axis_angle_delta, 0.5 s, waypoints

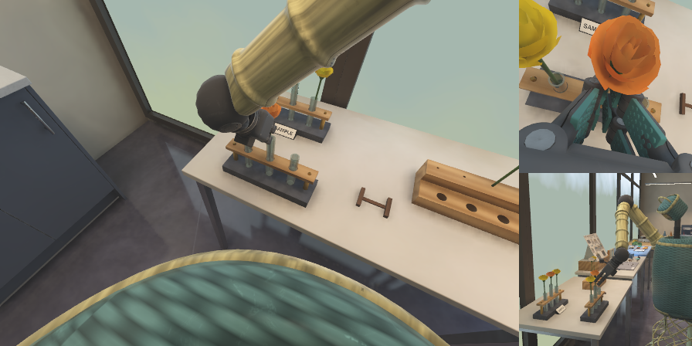R 528 192 210, 65 -7 -76, -8 -100 2, 5. Camera 119 31 601, 57 25 -79, 41 -91 0

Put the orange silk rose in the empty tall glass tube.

position: 0.0 0.0 -2.1; rotation: 0.63 0.57 0.53 0.1; gripper: 0.6
